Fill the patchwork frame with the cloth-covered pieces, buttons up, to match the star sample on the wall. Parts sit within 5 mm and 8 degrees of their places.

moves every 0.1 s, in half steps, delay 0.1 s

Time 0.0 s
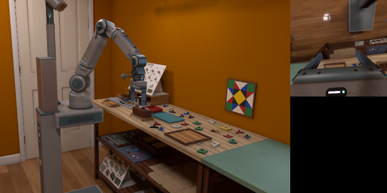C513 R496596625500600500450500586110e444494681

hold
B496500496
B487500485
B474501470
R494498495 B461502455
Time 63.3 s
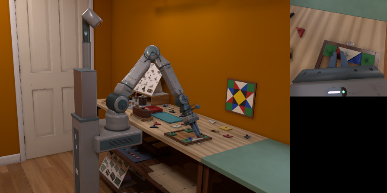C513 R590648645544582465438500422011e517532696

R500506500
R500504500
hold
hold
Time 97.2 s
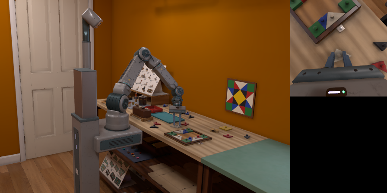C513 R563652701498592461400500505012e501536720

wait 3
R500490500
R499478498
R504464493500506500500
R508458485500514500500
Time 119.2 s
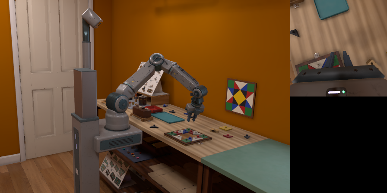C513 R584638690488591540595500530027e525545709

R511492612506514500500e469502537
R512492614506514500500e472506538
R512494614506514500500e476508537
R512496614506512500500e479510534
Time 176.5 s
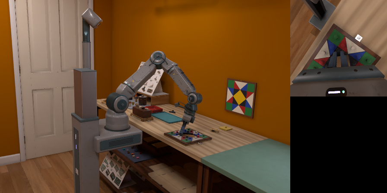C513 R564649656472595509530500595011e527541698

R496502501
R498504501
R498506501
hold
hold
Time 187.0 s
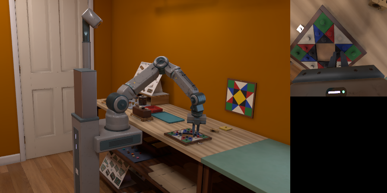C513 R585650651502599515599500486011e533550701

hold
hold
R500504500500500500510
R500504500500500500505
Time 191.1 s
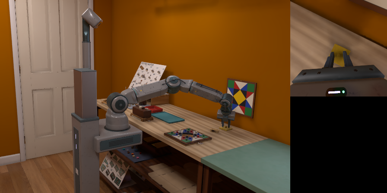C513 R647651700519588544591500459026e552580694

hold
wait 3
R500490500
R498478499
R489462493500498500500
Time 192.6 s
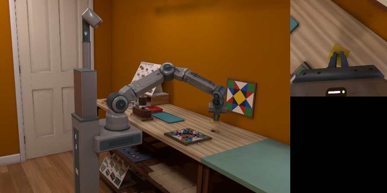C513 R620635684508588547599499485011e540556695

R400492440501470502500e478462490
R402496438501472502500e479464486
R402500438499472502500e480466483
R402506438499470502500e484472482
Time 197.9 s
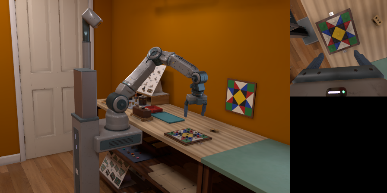C513 R578616636496599515596500529099e524535690

done
